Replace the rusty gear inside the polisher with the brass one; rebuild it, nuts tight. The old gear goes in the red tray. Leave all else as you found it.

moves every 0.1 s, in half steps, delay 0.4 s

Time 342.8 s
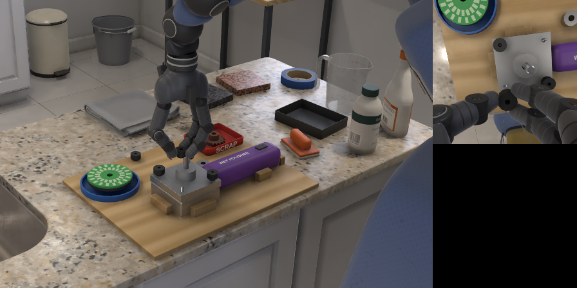C529 R491682573500600501587500549012t500482676i515517678m485517678e592564610

hold
hold
R497510504502502500500
R495524507
R495534505
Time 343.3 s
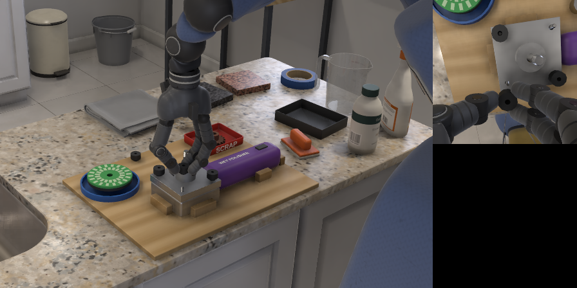C529 R492689571500600500588500548012t500482676i515517678m485517678e589568613

R498532500
R501524496
R501516496e492506501
R501514496e492506501
R500514498
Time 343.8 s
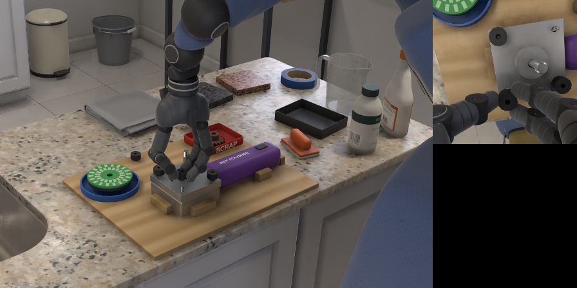C529 R491694572500600500588500547012t500482676i515517678m485517678e588570614

R500508498
hold
hold
R500500498500540500500
R500502500500582500500m500492497
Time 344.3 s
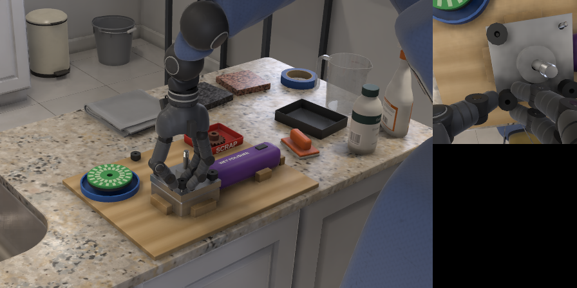C529 R492698572500600500588500547012t500482676i515517678m485517678e586572615

R500502502500602500500e495530522
R500498500500602500500
R500498500500602500500
R502498500500604500500e498526518
R502498500500602498500
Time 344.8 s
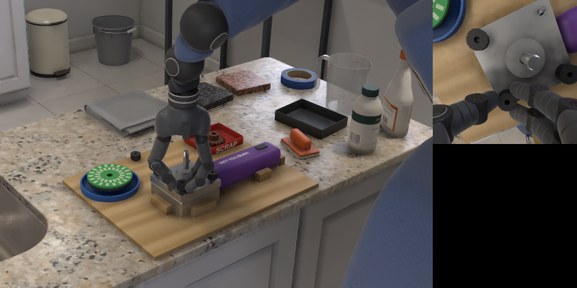C529 R492699572500600500599500512012t500482676i515516678m485517678e585575618

R502496500500596498500
R502498498500562500500
R500498498
hold
hold
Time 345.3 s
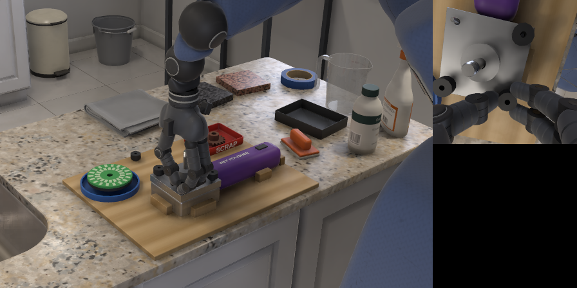C529 R492699573500600500570500428012t500482676i515516678m485517678e585581622

Rt500506498i500496499m500494498
R500496498500496500500t500502499i500499499m500498499
Rt500499500i500501500m500501500
R500492498t500498500i500502500m500502500
R501486496t500497500i500503500m500503500e501488492
R501478496t500496500i500503500m500503500e503484490
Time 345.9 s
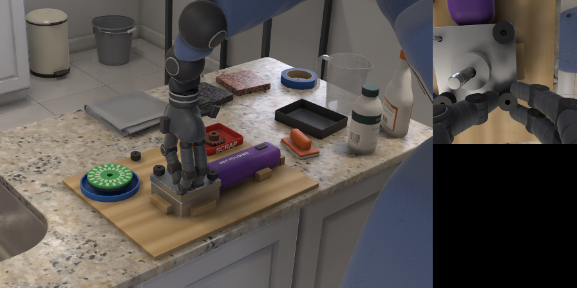C529 R492699573500600500555500416011t500482676i515516678m485517678e585584624

R499476496t500497500e505488493
R499478496i500502500m500502500e505494497
R501486496t500499500i500502500e502498498
R500492498t500499500
hold
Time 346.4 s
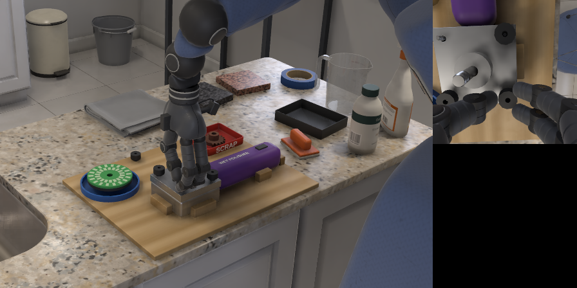C529 R492698573500600500556500417017t500480676i515519678m485520678e586582622

hold
R499498492506458499500t500504500i500496500m500496500
R498498488511416495500i500495500m500495500
R496496485513396494500t500504500m500495500e476460454
R498498488513396494500t500500501i500499500m500499500e480458453
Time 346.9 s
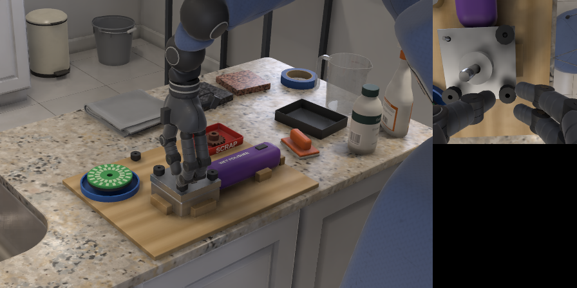C529 R492694573500600500556500417023t500477676i515522678m485522678e587580622

R499498490511396491500t500503499i500498499m500497499e482462455
R499498492512394487500t500502500i500498500m500498500e482464457
R499498492508396487500t500503499m500497499e487470464
R501498492502400486500t500505498i500496499m500496499e496476473
R501498494500402486500t500499500i500501500m500501500e503480480
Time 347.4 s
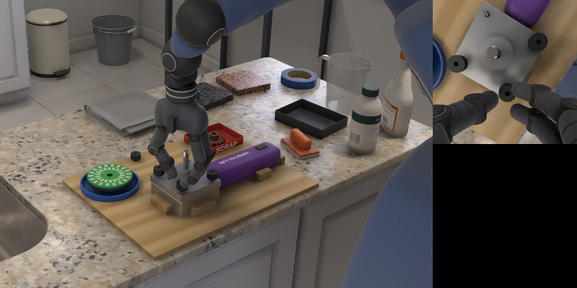C529 R491694571501600508595501470015t500480676i515518678m485518678e582572613

R501498496500400488500t500502499i500498499m500498499
R503498496498400486500t500504499i500496499m500496499
R503498496498400486500t500508497i500494498m500494498e505478480
R503498494498402486500
R503498494500402488500t500496503i500503502m500504502
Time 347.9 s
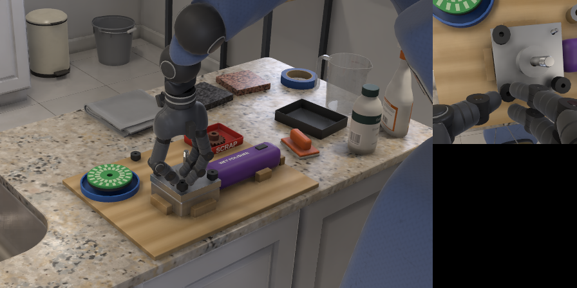C529 R492694570502599515581490557008t500484675i515515677m485514677e580564604

R503496496500400488500t500493503i500505502m500505502
R502498498498400486500t500493503e505480476
R502498498498404486500
R500496498499426490500
R500496498501456494500
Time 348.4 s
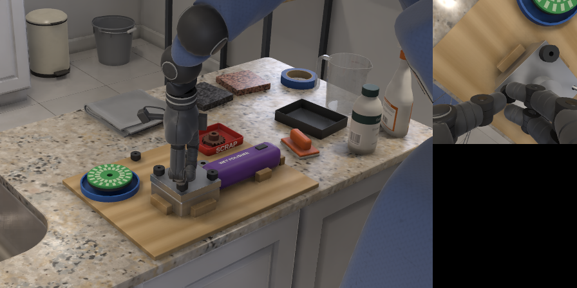C529 R492695570502599514504485599000t500490673i515511676m485510676e581558598

R500498498501476496500
R500498498500480498500
R500498498500480498500
R499498496498480498500e498478469
R499498494498480498500e497448421
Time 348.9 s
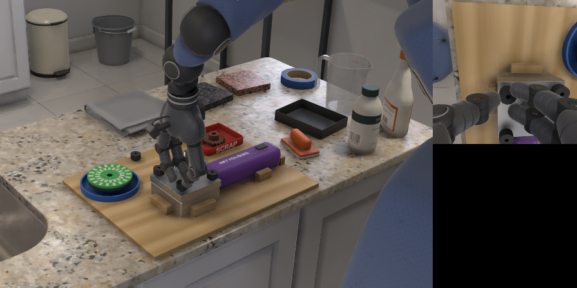C529 R493694570502599515437490577010t500483676i515516678m485515678e582554593

R499498494500480498500e492426368
R501498494500480498500e486424333
R501498496500480498500e480438320
R502494500500482498500e477460341
Re484482407
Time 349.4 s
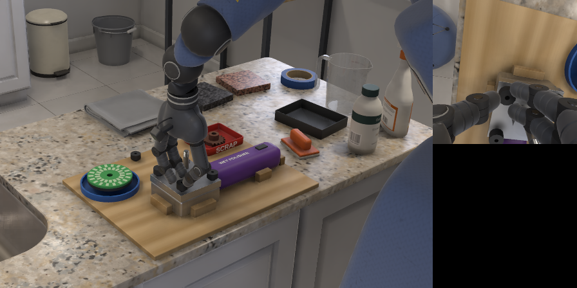C529 R492695570501599514424492564010t500483676i515516678m485515678e582548584

R502496502498496500500
hold
hold
R500512498
R500524498500506502500
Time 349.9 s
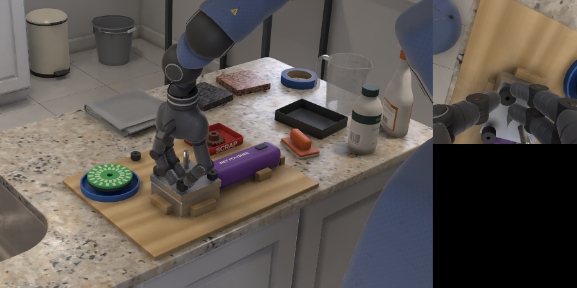C529 R493694570502599515415493552010t500483676i515516678m485515678e578534544

R498520498501540506500e498526587
R501516496501576510500e513546657
R500514498498598514500t500501500i500499500m500503502e516570696
R502514498498602514500t500505499i500496499m500499501e508582679
R503514496498604514500t500508497i500493498m500497500e499568625
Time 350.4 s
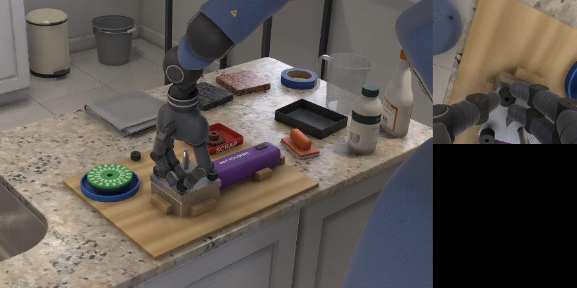C529 R493696571501599514415493553009t500483676i515516678m485514676e577534546

R501512494498606512500t500506497i500496498m500499501e494548574
R501512494498606512500t500503499i500499500m500500502e491538551
R501512496498604514500e493536550
R500514498498604516500m500498501e495534550
R502514498500606516500t500501499i500499499m500498501e494536546
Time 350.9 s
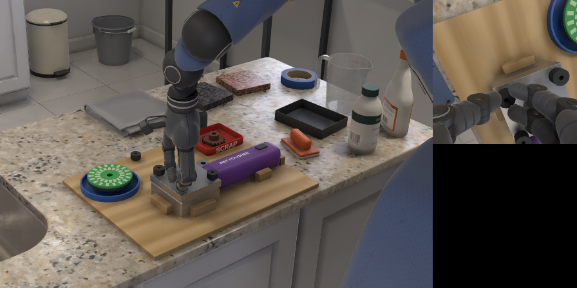C529 R492696571500599515480485597006t500485676i515513677m485515675e581547582

R501514496500604514500t500503499i500498499m500498502e494538544
R501514496500604514500t500502499e494536542
R500514498500604516500e494534542
R500514498500604516500e495534540
R498514498500606514500i500498499m500503503e493536537
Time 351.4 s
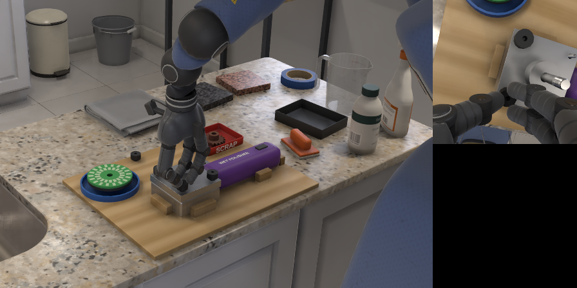C529 R492696571501599515568488572002t500488675i515512677m485513674e581554592

R498514498502606514500t500499501m500505504e493536535
R498512498502604514500t500498501i500499499m500506504e493536533
R500512498502602514500t500497502i500499500m500507505e493534533
R500512498502602514500t500497501i500500501m500508505e494532531
R500512498502602514500t500497501e492530527
